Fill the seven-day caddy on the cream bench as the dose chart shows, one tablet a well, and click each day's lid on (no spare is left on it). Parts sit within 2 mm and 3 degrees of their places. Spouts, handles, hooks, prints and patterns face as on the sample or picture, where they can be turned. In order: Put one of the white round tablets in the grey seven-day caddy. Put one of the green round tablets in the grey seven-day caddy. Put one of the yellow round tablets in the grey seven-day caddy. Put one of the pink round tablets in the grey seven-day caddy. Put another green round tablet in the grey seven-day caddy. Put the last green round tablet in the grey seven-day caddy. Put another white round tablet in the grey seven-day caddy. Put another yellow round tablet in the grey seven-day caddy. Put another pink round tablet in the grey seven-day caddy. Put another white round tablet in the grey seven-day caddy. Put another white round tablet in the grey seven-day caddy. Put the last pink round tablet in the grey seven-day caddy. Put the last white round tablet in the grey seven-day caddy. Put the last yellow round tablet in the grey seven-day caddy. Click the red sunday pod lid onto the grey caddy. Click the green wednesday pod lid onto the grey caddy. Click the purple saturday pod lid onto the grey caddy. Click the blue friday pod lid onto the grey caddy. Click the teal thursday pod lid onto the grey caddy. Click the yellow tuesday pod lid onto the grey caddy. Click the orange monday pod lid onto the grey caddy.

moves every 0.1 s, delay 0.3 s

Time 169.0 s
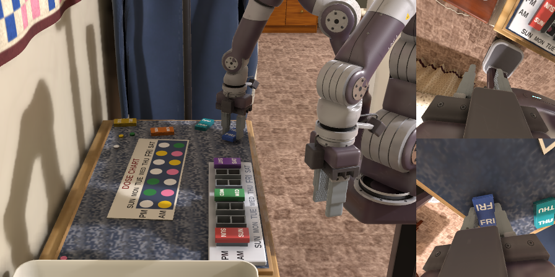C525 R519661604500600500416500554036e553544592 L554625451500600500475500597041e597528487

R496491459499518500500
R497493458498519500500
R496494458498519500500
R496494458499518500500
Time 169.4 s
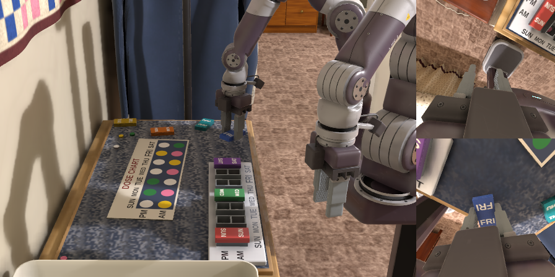C525 R518655589500600501431499573036e556540583 L554625451500600500475500597041e597528487

R496495458499518500500
R496497457498519500500
R496498458498519500500
R496499459499518500500
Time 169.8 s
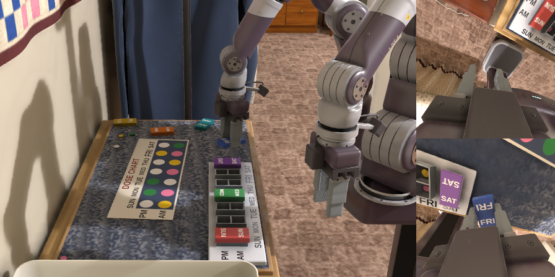C525 R516652572500600501454499589036e557539574 L554625451500600500475500597041e597528487

R496501460499517500500
R497504463499516500500
R498506472499513501500
R498507482499509501500
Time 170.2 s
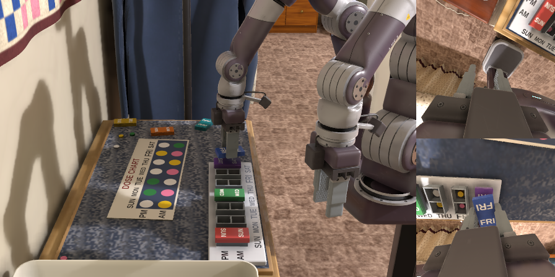C525 R515651554500600501480499598036e556540566 L554625451500600500475500597041e597528487

R499505491499505500500
hold
hold
hold
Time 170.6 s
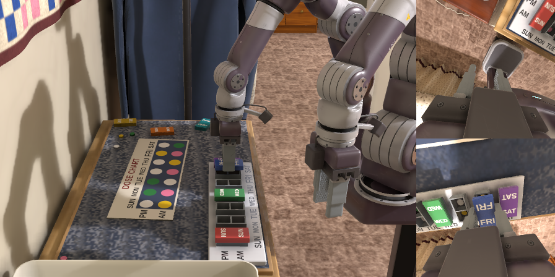C525 R514654541500600501499499600036e554543560 L554625451500600500475500597041e597528487

hold
R500501502
R500504503
R500504503
R500504502
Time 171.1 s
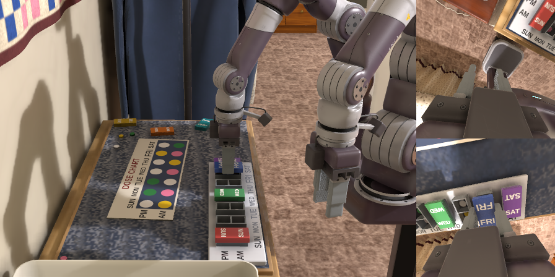C525 R513654541500600501500499600036e553543559 L554625451500600500475500597041e597528487

R500504501
R500504500
R500503500
R501503500
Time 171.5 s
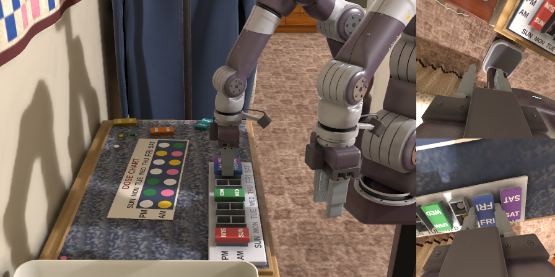C525 R513657542500600501500499600036e552544559 L554625451500600500475500597041e597528487

hold
hold
hold
R500505501
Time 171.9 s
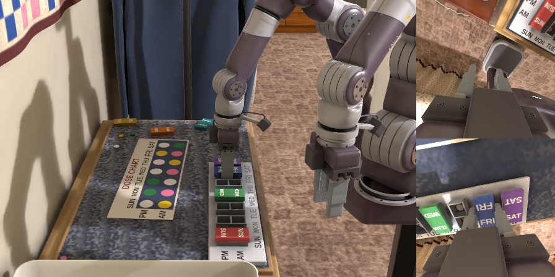C525 R513658541500600501500499600036e551545559 L554625451500600500475500597041e597528487

R500510501
R500511501
R501512501
R501509501
